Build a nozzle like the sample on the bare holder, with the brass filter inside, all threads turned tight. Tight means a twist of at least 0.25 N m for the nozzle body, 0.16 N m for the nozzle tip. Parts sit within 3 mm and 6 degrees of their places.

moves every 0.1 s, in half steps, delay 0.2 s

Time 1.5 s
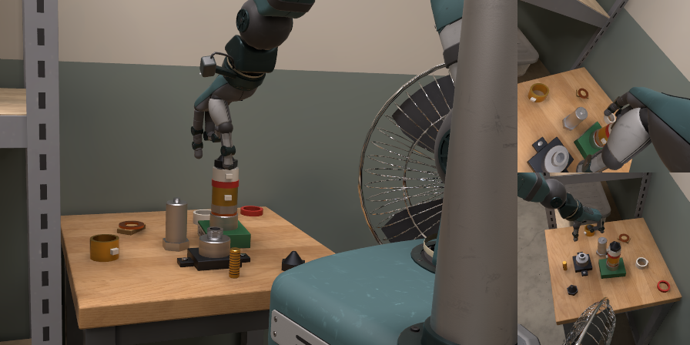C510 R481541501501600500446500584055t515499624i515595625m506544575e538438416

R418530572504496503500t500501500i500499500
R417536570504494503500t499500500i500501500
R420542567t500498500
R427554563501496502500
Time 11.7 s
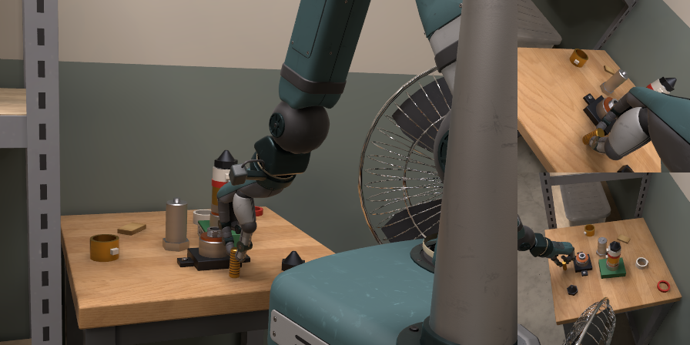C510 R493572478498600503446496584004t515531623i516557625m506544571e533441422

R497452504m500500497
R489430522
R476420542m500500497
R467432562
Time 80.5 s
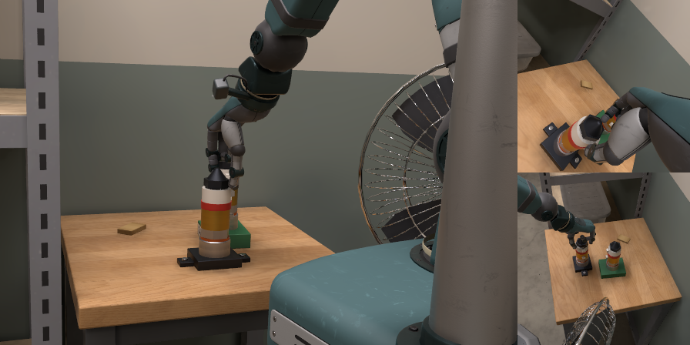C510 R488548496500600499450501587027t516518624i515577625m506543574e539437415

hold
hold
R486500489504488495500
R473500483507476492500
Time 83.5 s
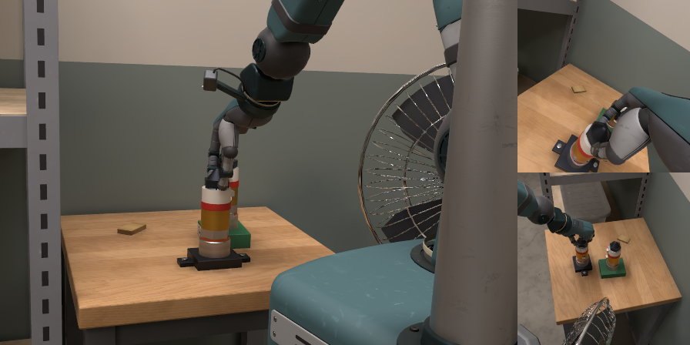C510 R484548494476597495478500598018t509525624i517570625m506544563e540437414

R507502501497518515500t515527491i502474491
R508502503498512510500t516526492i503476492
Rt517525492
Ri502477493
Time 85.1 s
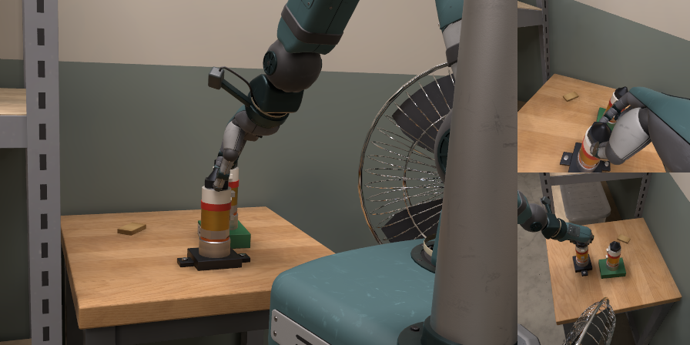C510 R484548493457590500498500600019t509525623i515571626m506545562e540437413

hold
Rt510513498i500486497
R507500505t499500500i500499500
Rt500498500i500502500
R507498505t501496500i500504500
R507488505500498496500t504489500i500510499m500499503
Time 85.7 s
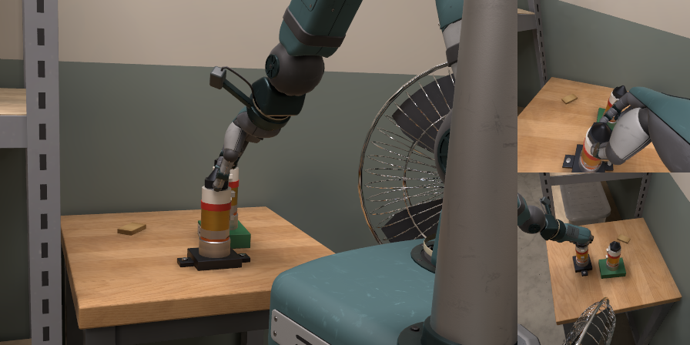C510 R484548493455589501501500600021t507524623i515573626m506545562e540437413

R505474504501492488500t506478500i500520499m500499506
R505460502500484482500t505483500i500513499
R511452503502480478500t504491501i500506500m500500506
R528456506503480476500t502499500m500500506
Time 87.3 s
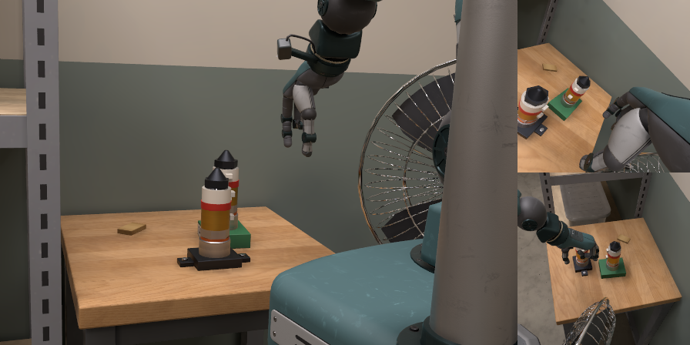C510 R516534499499600500472500596047t515504624i515589625m506543574e550433401

hold
hold
hold
R488512499502500504500
R475528499506502508500
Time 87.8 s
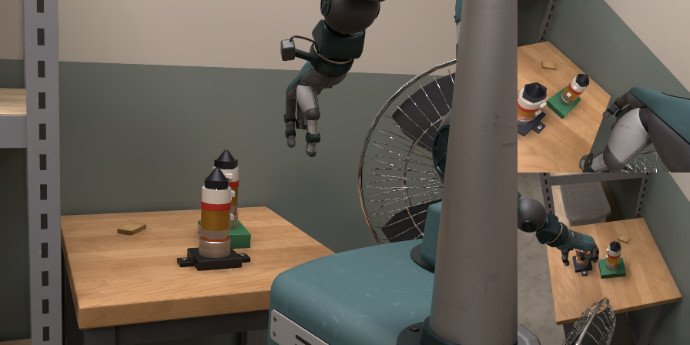C510 R517534499500600500471500596047t515504624i515589625m506543574e550433401

R459544499512502514500
R449554497514502518500
R443558498515500519500
R440560497516500519500
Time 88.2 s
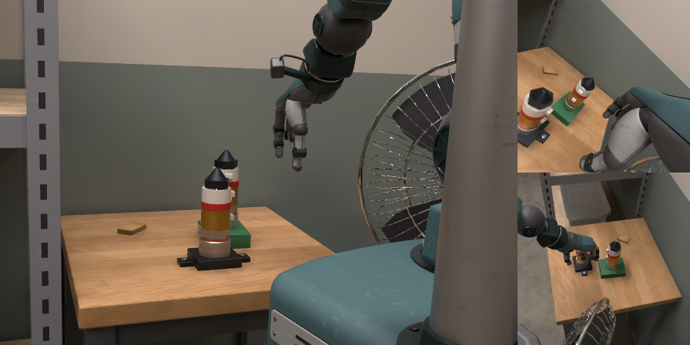C510 R511540499493600506473492596048t515504624i515589625m506543574e549434404

R442560496517498520500
R444558495515498519500
R453548497513498516500
R463538499511498512500
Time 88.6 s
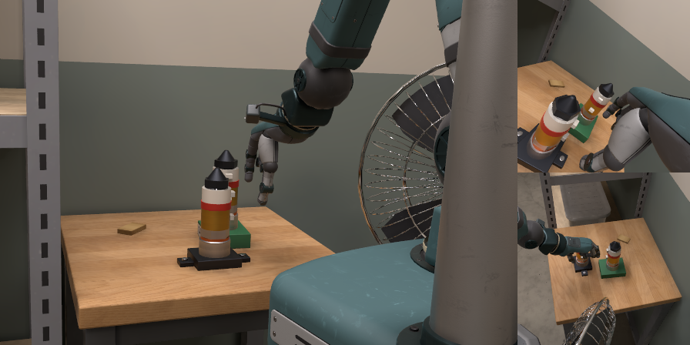C510 R497554499478596518474476594048t515504624i515589625m506543574e540438419

R473520505506498508500
R480506513
R490500516
R499500512
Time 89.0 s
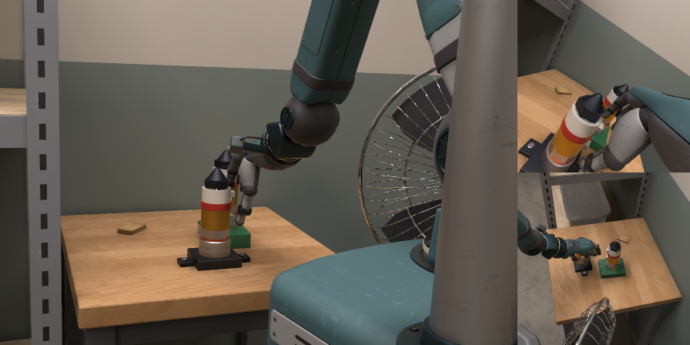C510 R491559500472593522475470592048t515504624i515589625m506543574e536442425

R509500500500502500500
R514500488
hold
R504500495
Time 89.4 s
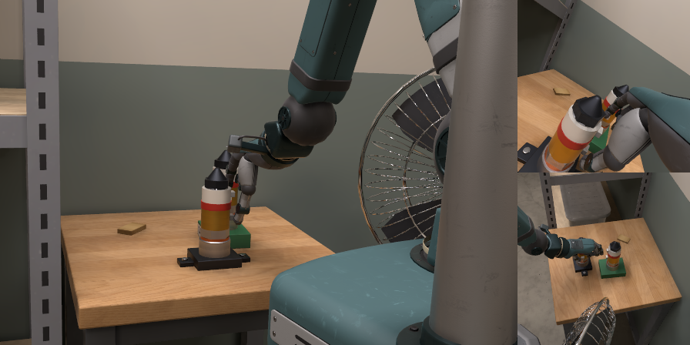C510 R491559502472593523476470592048t515504624i515589625m506543574e535442426

hold
hold
R513484500495500496500
R527468500493502490500
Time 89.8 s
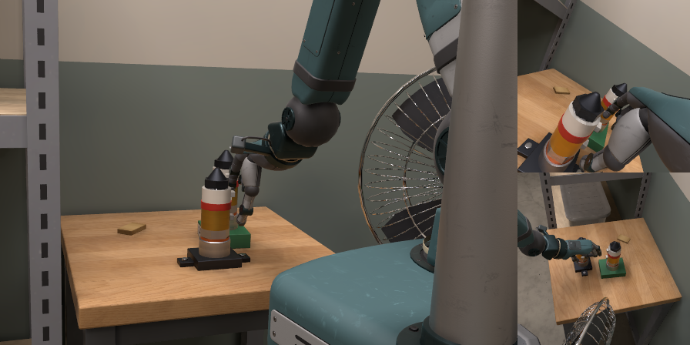C510 R492559500472593523476470592048t515504624i515589625m506543574e536442426

R543450500488502486500
R554442499484502481500
R558436499483502480500
R561436500483500480500
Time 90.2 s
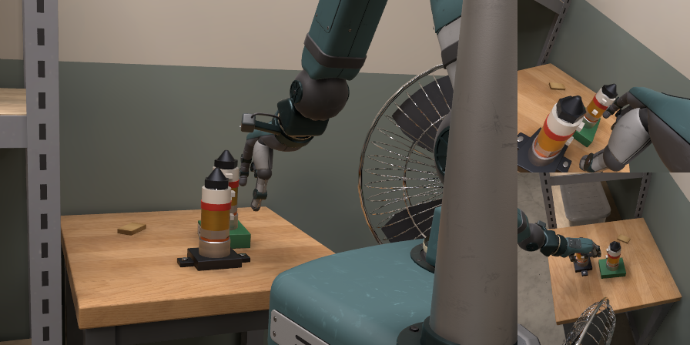C510 R499552500480597517475478594048t515504624i515589625m506543574e541438419

R559438501483498480500
R555442501485498481500
R544454502488498486500
R532470501493498490500
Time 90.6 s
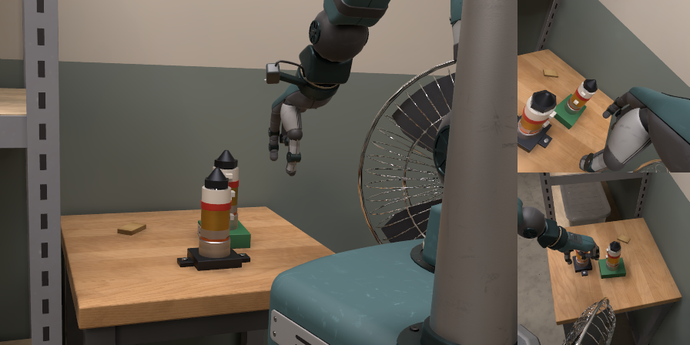C510 R511539499494600505473494596048t515504624i515589625m506543574e548434406

R516486501
hold
R503500501497500499500
hold
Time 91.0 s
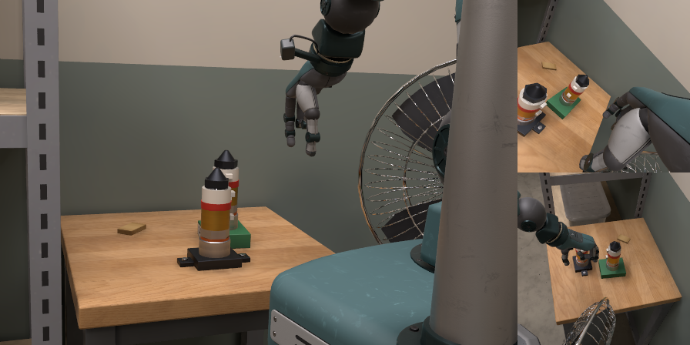C510 R517533499500600501471499596048t515504624i515589625m506543574e550433401

R501500502500500500500
R500500500
hold
R499504498
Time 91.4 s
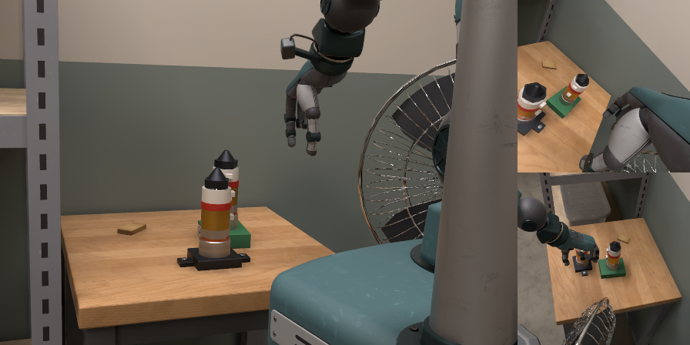C510 R517533499500600500471500596048t515504624i515589625m506543574e550433401

R490516489498506505500
R477532478498510513500
R466546468496516518500
R456558460494520523500
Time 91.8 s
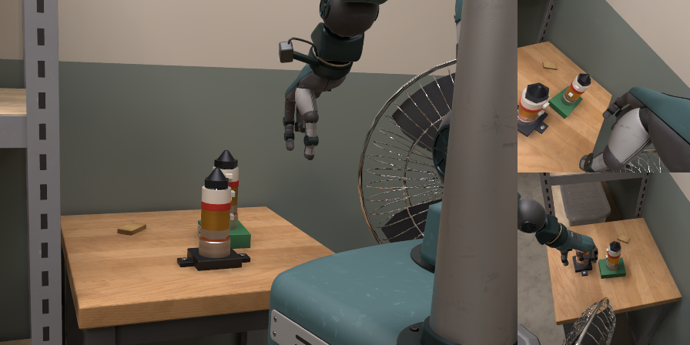C510 R515537497496600499475500597048t515504624i515589625m506543574e550434402

R452566455496520527500
R451566453496518527500
R450566452496516527500
R451564453498514526500
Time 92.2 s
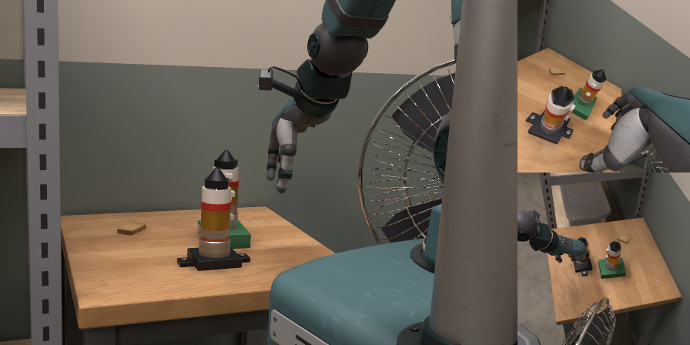C510 R506548489480598498487500599048t515504624i515589625m506543574e548434405

R459554460499510523500
R469540471499506516500
R477522490500502509500
R481508507
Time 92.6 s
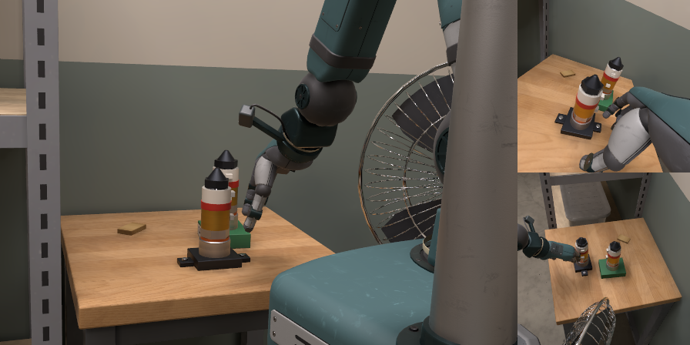C510 R496561480463593499496500600048t515504624i515589625m506543574e541437414

R488500515
R496498513500502500500
R499500507
hold
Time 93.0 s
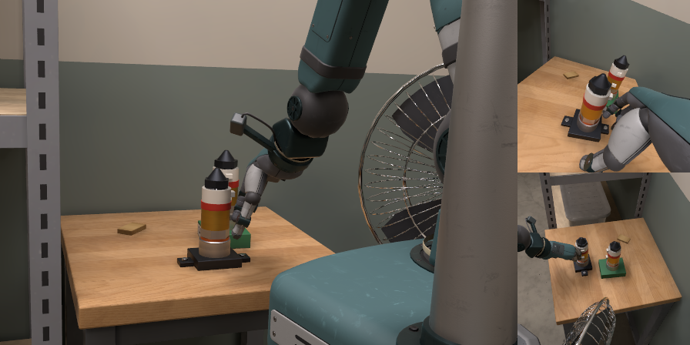C510 R493562482461592499497500600047t515504624i515589625m506543574e539438416

R500500500500500500500i500501500
hold
hold
hold
R508480494
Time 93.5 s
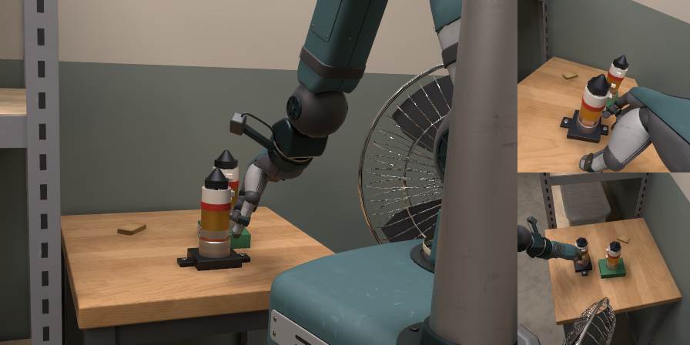C510 R494562482461592499497500600048t515504624i515589625m506543574e539438417

R514456488500502500500
R517426493501500497500
R518408509500498491500
R530414527500492482500
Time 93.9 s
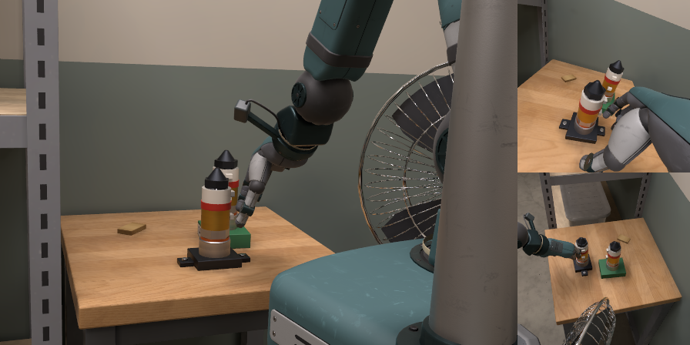C510 R495556481461592499498500600048t515504624i515589625m506543574e542436412

R544436540501488475500
R550458548503482471500
R554468553504480469500
R555474550504478469500
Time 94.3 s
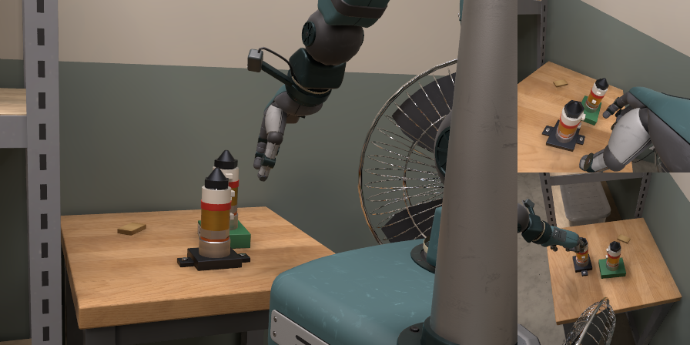C510 R503540487474597498491500600048t515504624i515589625m506543574e550433398

R553476547506478472500
R542482537505482479500
R529488526503488485500
R516494514503494492500
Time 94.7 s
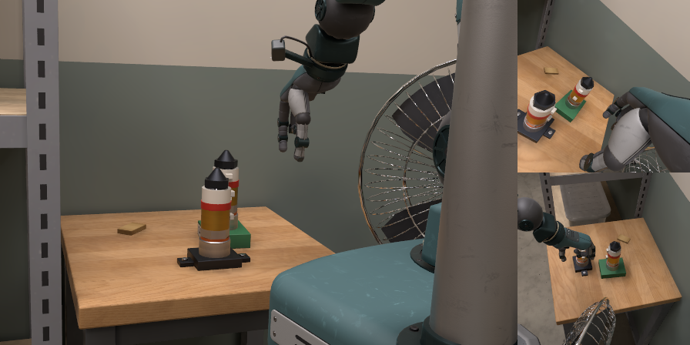C510 R515534498497600499474500597048t515504624i515589625m506543574e550433401

hold
hold
R502500499500500500500
hold
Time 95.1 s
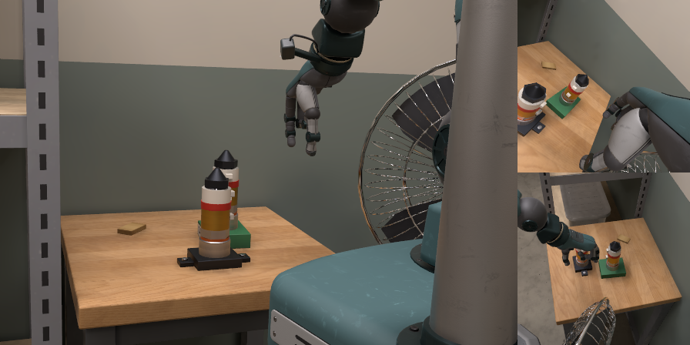C510 R517533499500600500472500596048t515504624i515589625m506543574e550433401

hold
hold
hold
hold
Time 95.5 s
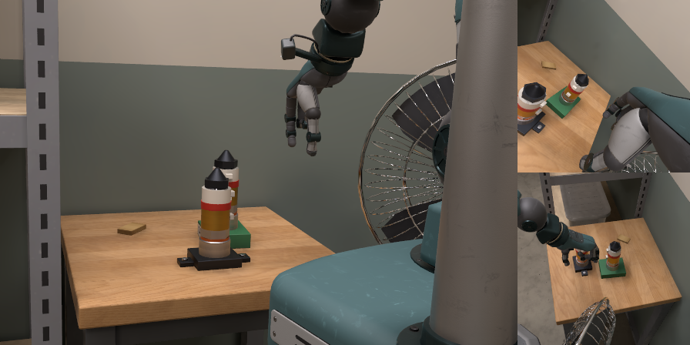C510 R517533499500600500472500596048t515504624i515589625m506543574e550433401

hold
hold
hold
hold
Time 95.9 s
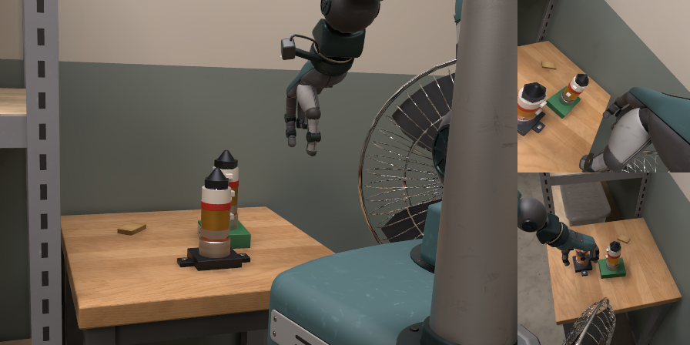C510 R517533499500600500472500596048t515504624i515589625m506543574e550433401

done
